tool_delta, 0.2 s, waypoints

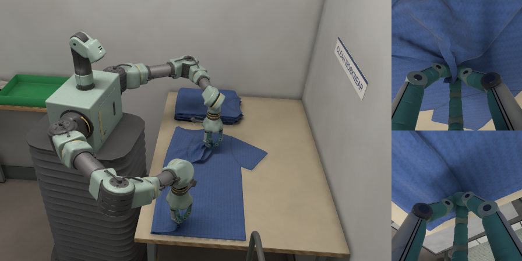R -21 1094 959, -1 100 0, 45 0 -90, 0, tips 0 -6 147, 9 -3 147, 5 6 144. L 114 1082 1406, 0 100 0, -28 0 96, 4, tips 0 6 147, 10 -8 147, -8 -7 147. Base. Camera 1936, 2 58 81, 100 -4 0

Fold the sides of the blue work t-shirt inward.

R499500493500500500515t500517490i476494485m510485489 L502501490500500500529t500472480i469520472m531521472 B500500500
